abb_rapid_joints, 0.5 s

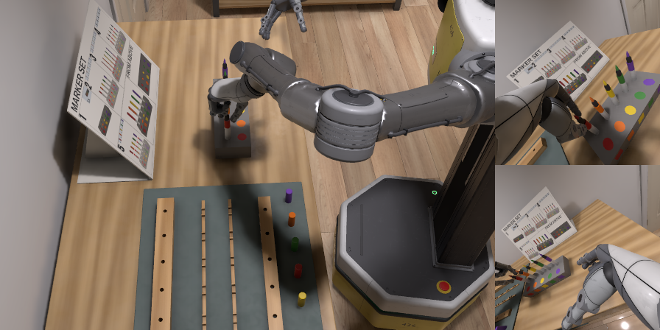R joints 30 81 -40 118 -87 28 -103, 526 -187 139, -2 90 -43, 91 -16 -38, 104, tips 9 -10 133, 25 112 135, 6 113 135, -11 113 131. L joints 99 64 -99 108 -116 48 -112, 636 158 133, 7 -2 -100, -98 19 -7, 8, tips 16 -33 134, 17 -66 136, 7 -48 75, -11 -45 66. Torso joints 659. Base. Camera 460 1104 1145, 8 -62 -78, -99 -13 0
T_ROB_R: MoveAbsJ [30.1,81.0,-39.6,117.6,-86.7,28.5,-103.4], vmax, fine, tool0;
T_ROB_R: g_MoveTo 103.7;
T_ROB_R: Set_thumb [8.8,-10.0,133.1];
T_ROB_R: Set_index [24.8,112.3,134.9];
T_ROB_R: Set_middle [6.5,112.7,135.3];
T_ROB_R: Set_ring [-11.4,113.1,131.3];
T_ROB_L: MoveAbsJ [99.5,64.3,-98.8,107.7,-115.5,48.2,-111.7], vmax, fine, tool0;
T_ROB_L: g_MoveTo 7.9;
T_ROB_L: Set_thumb [15.6,-32.5,134.3];
T_ROB_L: Set_index [16.9,-65.6,135.6];
T_ROB_L: Set_middle [7.1,-47.7,74.9];
T_ROB_L: Set_ring [-10.8,-44.7,66.0];
Set_torso [658.6];
Set_base [0.0,0.0,0.0];

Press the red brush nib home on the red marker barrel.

T_ROB_R: Set_index [24.9,112.2,134.9];
T_ROB_R: Set_middle [6.5,112.7,135.4];
T_ROB_R: Set_ring [-11.4,113.0,131.4];
T_ROB_L: MoveAbsJ [100.6,63.7,-99.3,104.6,-108.1,48.9,-117.9], vmax, fine, tool0;
T_ROB_L: g_MoveTo 1.2;
T_ROB_L: Set_thumb [16.8,-38.7,134.4];
T_ROB_L: Set_index [17.0,-62.6,135.6];
T_ROB_L: Set_middle [7.2,-46.7,80.4];
T_ROB_L: Set_ring [-10.8,-43.3,71.1];
